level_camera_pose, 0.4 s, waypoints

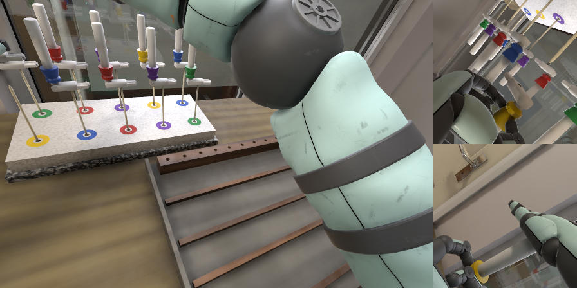R -337 107 330, -26 92 31, -83 -38 41, 25, tips 47 87 63, 22 121 81, 3 129 86. L -333 137 328, -43 0 90, -90 2 -43, 9, tips 14 -23 90, 16 -53 92, 5 -38 52. Base. Head -29 20. Camera 384, 12 64 76, 98 -19 0
R416527333474592531417462541025t500500500i500500500m500500500 L417534332457500590410502457009t500500500i500500500m500500500 B500500500 E500500

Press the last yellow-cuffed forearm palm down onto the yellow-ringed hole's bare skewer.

R416527333474592531417463541025i500500501m500500501 L417536332458500591409502458000t500495498i501510495
